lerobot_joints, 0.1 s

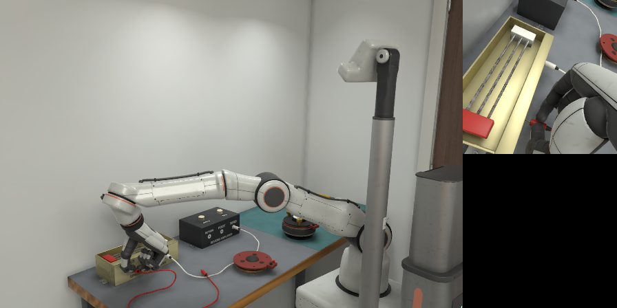R joints -64 59 36 -65 126 109, 463 595 885, 19 24 -95, 7 -97 -23, 0, tips 26 52 155, 26 77 157, 9 64 89, -15 61 79, -32 59 72. Torso joints 415. Camera -605 1065 1489, 77 -60 -20, -62 -79 1
{"j1.pos": -63.7, "j2.pos": 58.6, "j3.pos": 35.9, "j4.pos": -64.8, "j5.pos": 126.0, "j6.pos": 109.2, "grip.pos": 0, "thumb_x.pos": 26.1, "thumb_y.pos": 51.8, "thumb_z.pos": 155.2, "index_x.pos": 26.1, "index_y.pos": 77.3, "index_z.pos": 157.1, "middle_x.pos": 9.5, "middle_y.pos": 64.2, "middle_z.pos": 88.7, "ring_x.pos": -14.7, "ring_y.pos": 61.5, "ring_z.pos": 79.2, "little_x.pos": -31.8, "little_y.pos": 59.3, "little_z.pos": 71.8, "t1.pos": 415.2}

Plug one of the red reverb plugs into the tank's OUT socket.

{"j1.pos": -63.7, "j2.pos": 58.6, "j3.pos": 35.9, "j4.pos": -64.9, "j5.pos": 126.0, "j6.pos": 109.2, "grip.pos": 0, "thumb_x.pos": 30.1, "thumb_y.pos": 78.8, "thumb_z.pos": 139.2, "index_x.pos": 31.1, "index_y.pos": 54.3, "index_z.pos": 141.1, "middle_x.pos": 9.5, "middle_y.pos": 64.2, "middle_z.pos": 88.8, "ring_x.pos": -14.3, "ring_y.pos": 62.0, "ring_z.pos": 78.8, "little_x.pos": -31.4, "little_y.pos": 59.7, "little_z.pos": 71.2, "t1.pos": 415.2}
